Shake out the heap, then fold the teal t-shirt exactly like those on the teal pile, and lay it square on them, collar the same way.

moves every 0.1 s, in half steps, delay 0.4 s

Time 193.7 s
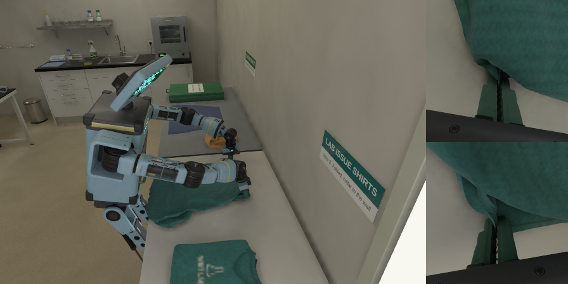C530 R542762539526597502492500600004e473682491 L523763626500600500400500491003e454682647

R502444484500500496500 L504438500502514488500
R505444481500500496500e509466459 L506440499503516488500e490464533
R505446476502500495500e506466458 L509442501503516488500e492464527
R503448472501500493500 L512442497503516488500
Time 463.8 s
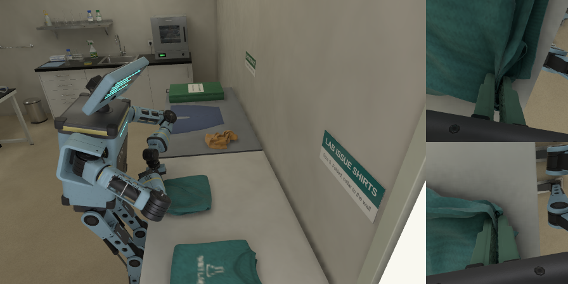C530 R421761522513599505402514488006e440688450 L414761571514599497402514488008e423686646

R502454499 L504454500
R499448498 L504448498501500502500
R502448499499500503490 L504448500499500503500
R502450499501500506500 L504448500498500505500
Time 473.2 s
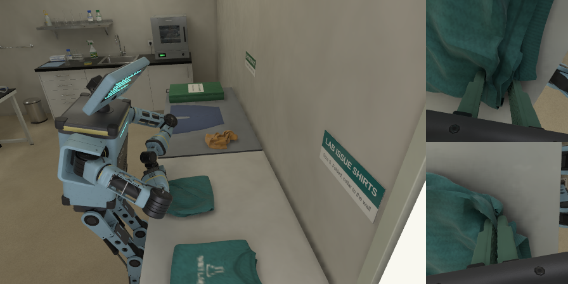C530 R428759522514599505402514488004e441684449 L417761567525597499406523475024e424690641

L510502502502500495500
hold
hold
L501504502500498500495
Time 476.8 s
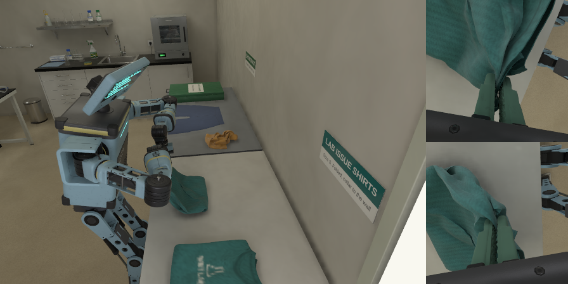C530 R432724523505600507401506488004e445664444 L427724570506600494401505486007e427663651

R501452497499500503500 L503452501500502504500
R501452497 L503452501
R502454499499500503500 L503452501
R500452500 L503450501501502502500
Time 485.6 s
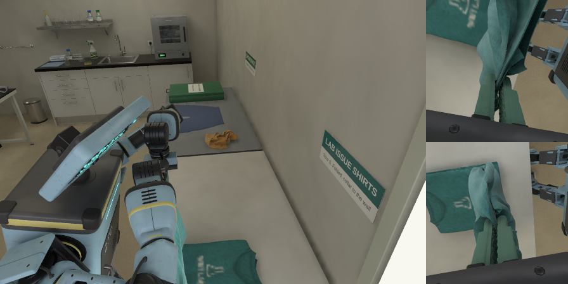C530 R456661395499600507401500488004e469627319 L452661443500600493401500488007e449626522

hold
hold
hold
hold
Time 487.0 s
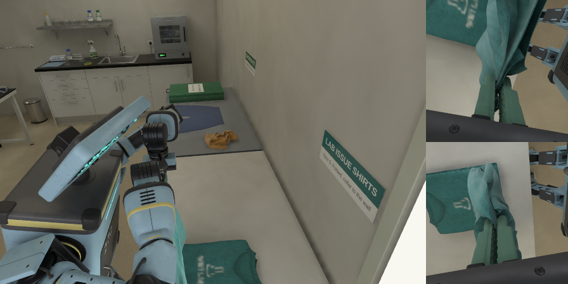C530 R455662394500600507401500488004e469627318 L450662443500600493401500488007e449626522

R487524499 L487524499
R489524500 L488526498
R491526499 L491526499500502500500
R495528498 L496526500
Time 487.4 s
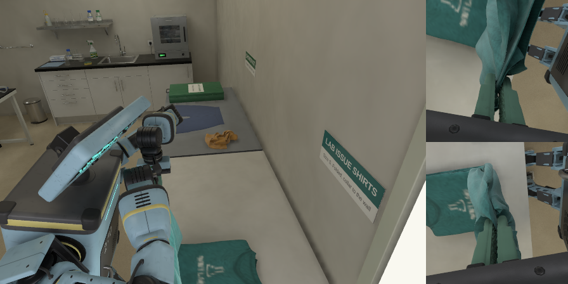C530 R450665394500600507401501488004e469627318 L445665443501600493401500488007e449627522

R497528499 L500528500
R500524500 L500526500
R500520500 L500520500
R502516499 L503516501
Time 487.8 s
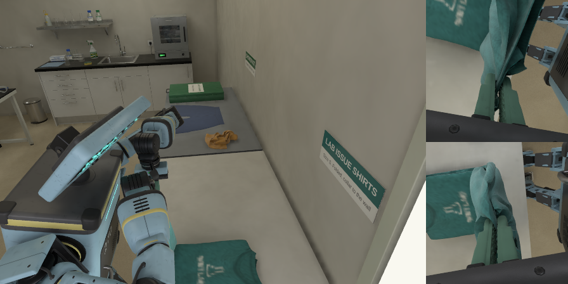C530 R447671393499600507401500488004e470630318 L443671443501600493401500488007e450629522

R503512501 L503512501
hold
hold
R500500500
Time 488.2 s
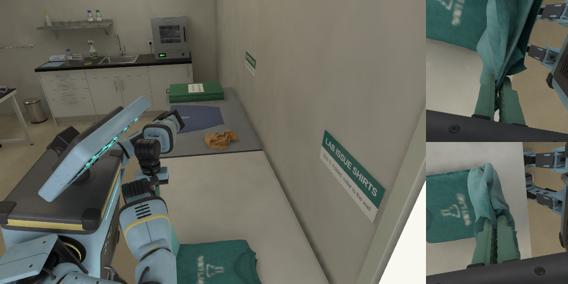C530 R447676393499600507401500488004e471633318 L442677443500600493401500488007e451632522

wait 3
R511504500 L511506500
R522510501 L522512501
R534518503 L534518503e499512507
R541522504 L543520504
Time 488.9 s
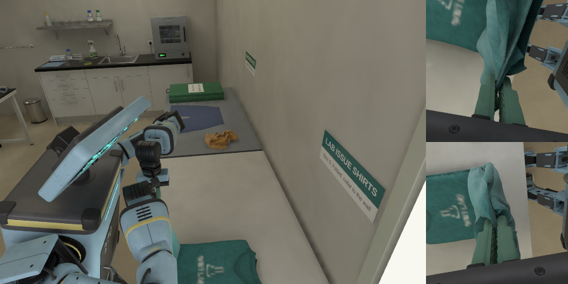C530 R447678393499600507401500488004e471634318 L443678443501600493401500488007e451633523

R545522505 L545522505
R545522505e501516491 L545522505
R545522505501500502500e499514494 L547522504
R545522505 L547522504501500502500
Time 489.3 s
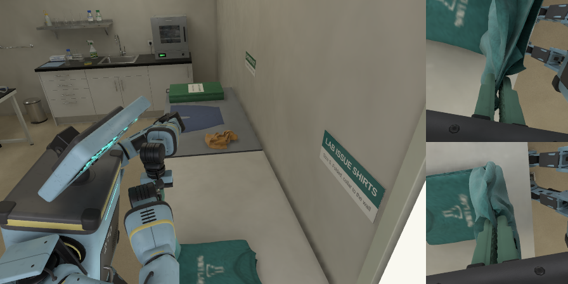C530 R452680394499600507401500488004e471637317 L447681443500600493401499489007e451635523

R545522505501500502500 L545522505
R547522504499500503500 L545522505499500503500
R545522505499500503500 L545522505499500503500
R544524505499500503500 L545524505500500504500
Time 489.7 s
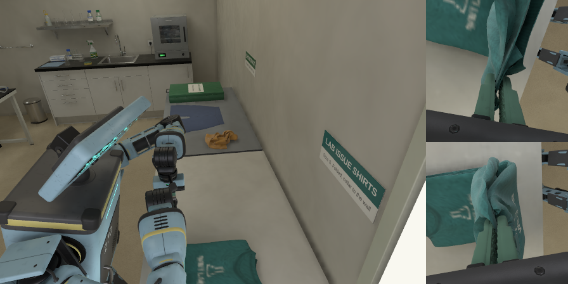C530 R462686395499600507401500488004e471641316 L457686444500600493401499489007e452640524

R543526504 L545526503
R543528504501500502500 L543528504499500503500
R541526504502500504500 L543528504499500503500
R541528504500500504500 L541528504
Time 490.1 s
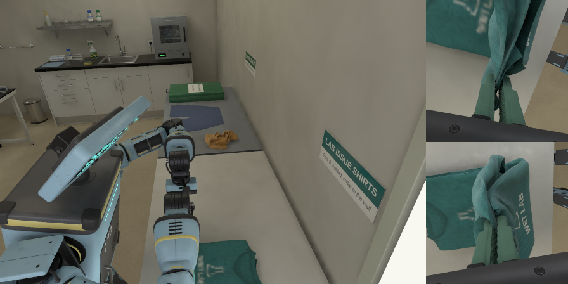C530 R472691395497600507401497488004e472645316 L468691445498600493401497488007e453644524

R541530504 L541530504499500503500
R541530504499500503500 L540532502500500504500
R541530504499500503500 L540532502
R539530505502500504500e506510515 L541530504499500503500
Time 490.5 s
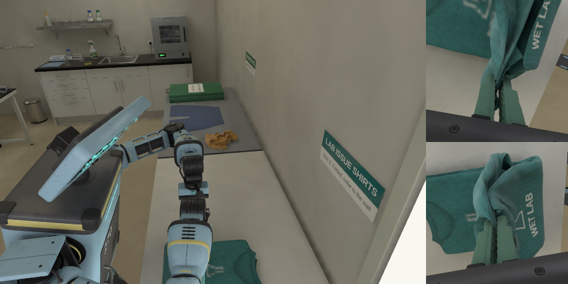C530 R482697396494600507401495488004e473650318 L477697446495600493401494488007e454649522

R539532505502500504500 L540530502499502503500e509508485
R541530504499500503500 L538532503500502504500
R541530504499500503500 L541530504
R539532505500500504500 L540534502500500504500
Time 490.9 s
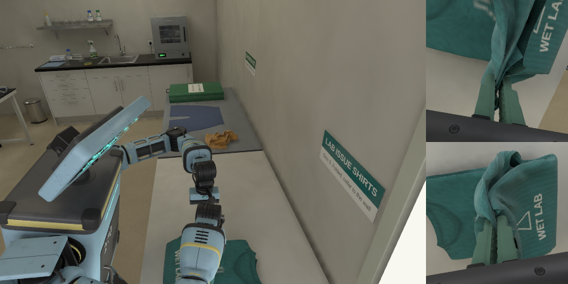C530 R491704397492599506401492488004e474654321 L486704446493599493401492488007e456653520

R538532503500500504500 L540532502
R538532503 L538532503499500503500
R538532503499500503500 L537532506500500504500
R537532506500498504500 L536534504500500504500
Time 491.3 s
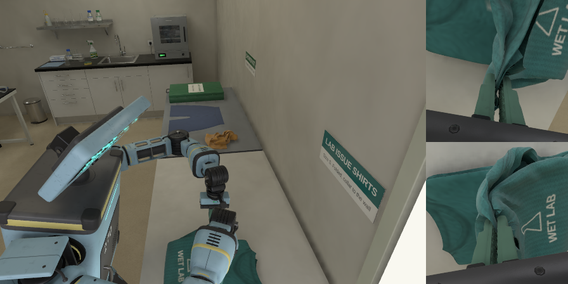C530 R500711398489599506401490488004e476656325 L495711447490599492401489489007e458656516

R539534505500498504500 L538534503500500504500
R536536504500500504500 L538536503500500504500
R534534503500500504500 L536536502500500504500
R534534503500500504500 L534536503
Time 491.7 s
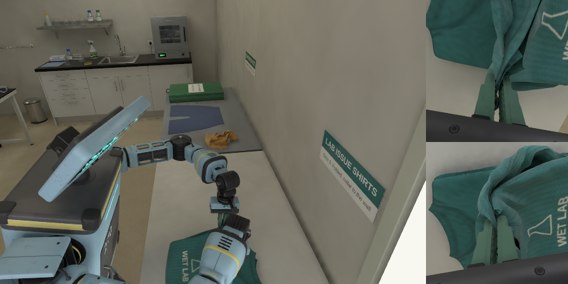C530 R509718398486599505402486488004e477660330 L504718448486599492402485489007e461659511

R532532504 L529534503499500503500
R528530503501500502500 L525530502500500504500
R520522502499500503500 L520522502
R513516501 L513516501
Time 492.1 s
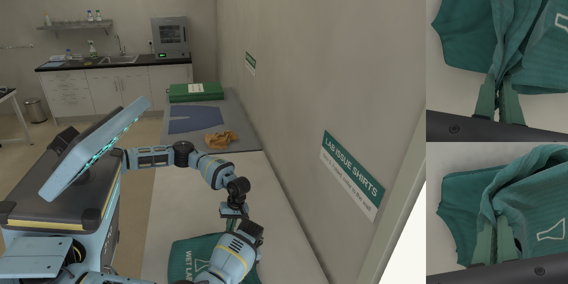C530 R517726399482598505402482487004e478664338 L512726449482598492402482489007e464664503

R507508501500500500500 L507508501500500500500
hold
hold
L500500500
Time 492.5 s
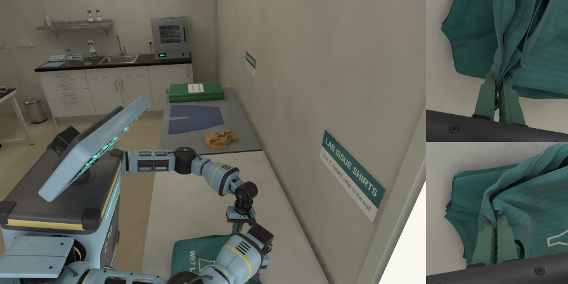C530 R523733400479598505403480487004e478668346 L518733449480598492403479489007e465667496

hold
hold
hold
hold
hold
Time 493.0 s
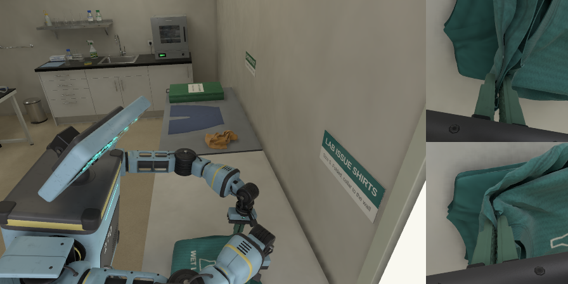C530 R524734400479598505403480487004e478668347 L519734449480598492403479489007e465668495

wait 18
R504504500 L504504500499500503500
R507510501499500503500 L506510499
R510516502500500504500 L509516501500500504500
R512518503500498504500 L512520502500502504500
R513522501500500504500 L509522501500502504500
R512522502 L506524499
R510522502501500502500 L507524501501500502500
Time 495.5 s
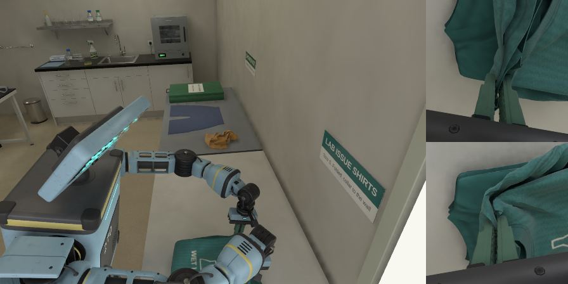C530 R524735400478597505403479487004e478669349 L519735449479597491403478489007e466668493

R507522501499498503500 L505524502501500502500
R503520501 L503520501
R503514501 L503514501
L500506500
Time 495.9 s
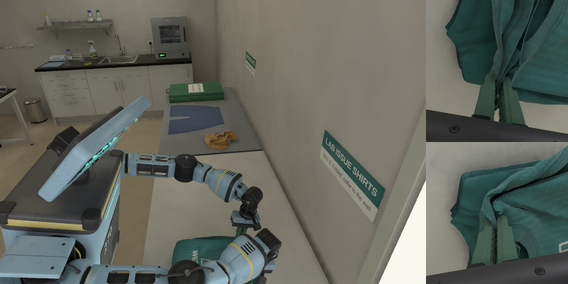C530 R527740400475597505404476487004e477671357 L522740449476597491404475490007e466671487

L500502500501500502500
L500502500
hold
hold
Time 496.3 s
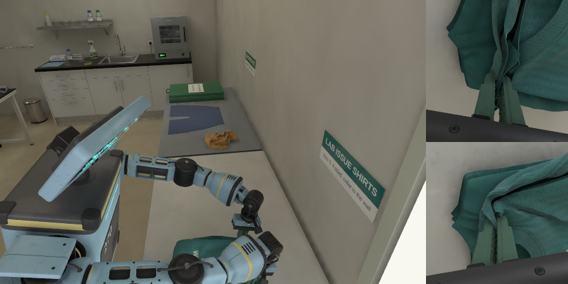C530 R528744400474596504404475487004e476673363 L523743450475597491404475490008e466673483

R500500500
hold
hold
R504500500500500496510 L503500503500500496505
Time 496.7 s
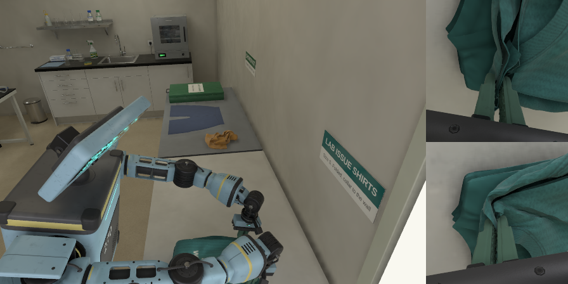C530 R528744400474596504404475487004e476673363 L522744449475596492404474490008e466673481

R510500502502500490526 L510498502500500489523
R514498503502502484500 L515496500500498485500
R519494503502502480513e507488460 L520494500502498480509
R520494502503502481500e506486469 L520494502502498480500
R520496502502502484505e504492479 L523494503501498482504
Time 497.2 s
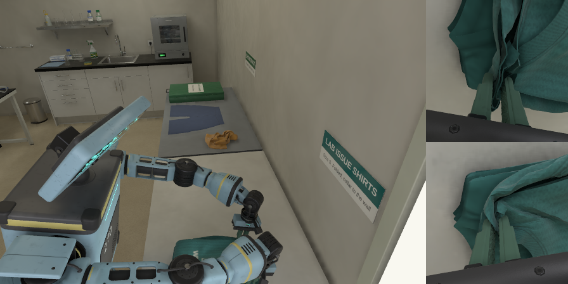C530 R529744400476597504404477487014e476673362 L523744450477597492403476490019e466673483

R522496501502500484500e502496484 L523496503502500484500
R523494503502500484500 L525494502502500484500
R522494501502502484500 L524494501500498485500
R518498501503502486500 L520496502501498487500
